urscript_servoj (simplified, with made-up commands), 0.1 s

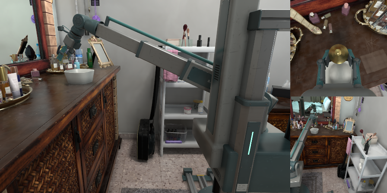R joints -73 112 208 213 0 -74 0, 322 918 597, 17 59 -79, 96 -28 0, 48. Torso joints 358. Base. Camera -697 461 675, 96 0 -28, 0 -100 1
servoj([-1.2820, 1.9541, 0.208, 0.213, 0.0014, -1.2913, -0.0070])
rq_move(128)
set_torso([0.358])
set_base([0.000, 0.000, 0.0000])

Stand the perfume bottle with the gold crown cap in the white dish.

servoj([-1.2774, 1.9809, 0.177, 0.183, -0.0030, -1.3185, 0.0065])
rq_move(153)
